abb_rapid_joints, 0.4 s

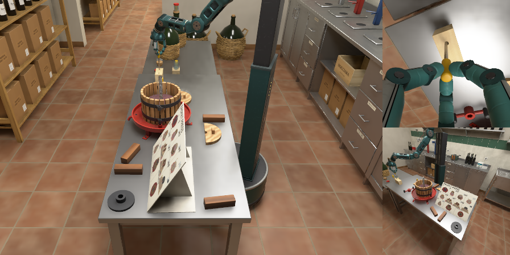R joints 9 31 61 -15 -54 -158, 608 -114 196, 1 -2 -100, -89 46 -1, 9, tips 0 -13 152, 11 6 152, -11 6 152. Torso joints 829. Base. Camera -339 1697 982, 29 -77 -57, -93 -37 2
MoveAbsJ [9.4,31.3,61.1,-15.2,-54.1,-157.7], vmax, fine, tool0;
g_MoveTo 8.7;
Set_thumb [0.0,-12.5,151.8];
Set_index [11.2,6.5,152.5];
Set_middle [-10.8,6.2,152.2];
Set_torso [829.0];
Set_base [0.0,0.0,0.0];

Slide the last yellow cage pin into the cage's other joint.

MoveAbsJ [9.4,31.4,72.0,-13.5,-65.0,-160.9], vmax, fine, tool0;
g_MoveTo 7.1;
Set_thumb [0.0,5.0,141.3];
Set_index [-13.3,-7.5,134.8];
Set_middle [12.9,-7.4,134.5];
